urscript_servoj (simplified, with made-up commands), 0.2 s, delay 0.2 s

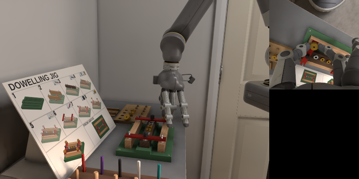R joints 21 18 2 130 -10 34 -117, 445 -135 947, 4 -1 -100, 0 100 -1, 22, tips 0 -24 176, 30 115 165, 0 21 178, -30 115 165. Torso joints 799. Base. Camera 743 673 1243, -20 -95 -23, -98 20 2
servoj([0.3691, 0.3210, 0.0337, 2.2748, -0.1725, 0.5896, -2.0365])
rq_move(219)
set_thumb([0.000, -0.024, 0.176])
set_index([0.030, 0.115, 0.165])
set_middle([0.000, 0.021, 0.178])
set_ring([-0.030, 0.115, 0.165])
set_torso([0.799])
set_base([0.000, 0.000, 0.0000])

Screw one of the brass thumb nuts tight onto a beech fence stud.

servoj([0.1498, 0.3267, -0.2063, 2.2704, -0.0222, 0.6074, -1.2686])
rq_move(244)
set_thumb([0.000, -0.021, 0.175])
set_index([0.030, 0.112, 0.167])
set_middle([0.000, 0.017, 0.177])
set_ring([-0.030, 0.111, 0.167])
set_torso([0.798])
set_base([0.000, 0.000, 0.0003])
